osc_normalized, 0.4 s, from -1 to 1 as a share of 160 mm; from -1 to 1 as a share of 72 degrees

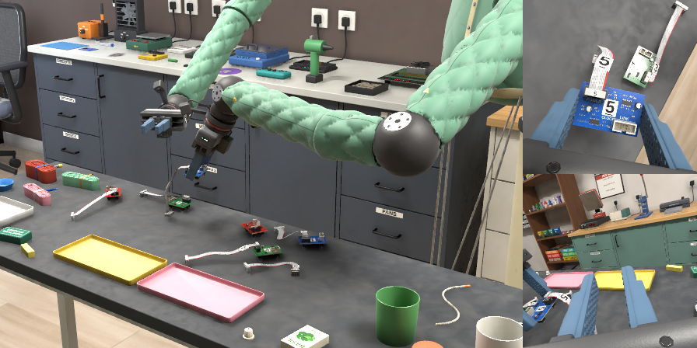R 917 -116 991, 35 93 3, 94 -35 -2, 25. L 818 26 926, 39 -20 -90, -46 -89 -1, 59. Camera 943 1724 1521, -15 -93 -34, -99 16 0

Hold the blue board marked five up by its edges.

[0.000, -0.006, 0.000, 0.000, 0.000, 0.000, 0.55, -0.210, 0.088, -0.349, 0.000, 0.000, 0.000, 0.11]
